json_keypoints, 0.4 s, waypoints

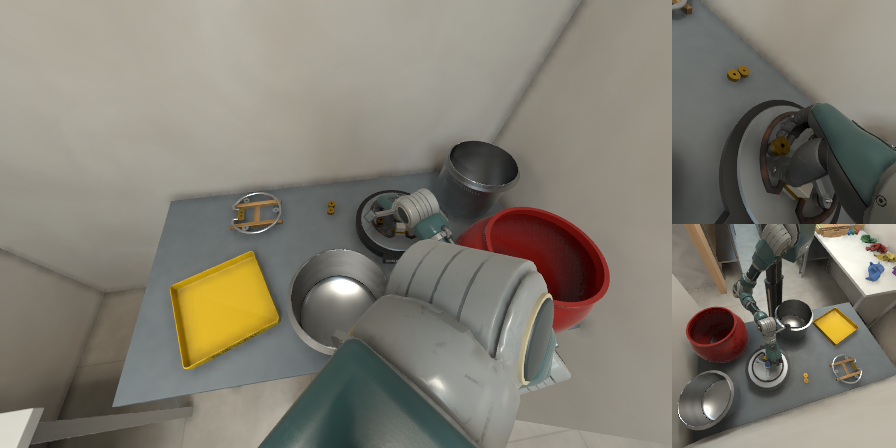R 283 -480 95, 0 0 -100, 81 -59 0, 30, tips 16 25 125, 23 71 125, 6 69 125, -10 40 66, -22 39 60. Base. Head -48 56. Camera 97 -59 733, 38 -41 -83, -74 -67 0
{"arm": {"points": [283.0, -480.3, 215.1, 262.3, -465.2, 95.2, 303.1, -494.8, 95.0], "thumb": [15.6, 24.9, 124.6], "index": [23.5, 71.2, 125.4], "middle": [6.1, 69.4, 125.0], "ring": [-9.8, 40.1, 66.0], "little": [-21.6, 39.1, 59.5]}, "base": [0.0, 0.0, 0.000], "head": [-0.838, 0.976]}

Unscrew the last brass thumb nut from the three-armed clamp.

{"arm": {"points": [285.7, -478.0, 215.4, 270.5, -460.9, 95.4, 298.3, -495.9, 95.3], "thumb": [14.6, 29.8, 124.6], "index": [23.5, 69.6, 125.5], "middle": [6.1, 67.6, 125.0], "ring": [-9.8, 41.0, 65.3], "little": [-21.2, 39.2, 59.0]}, "base": [0.1, 0.0, -0.001], "head": [-0.837, 0.976]}
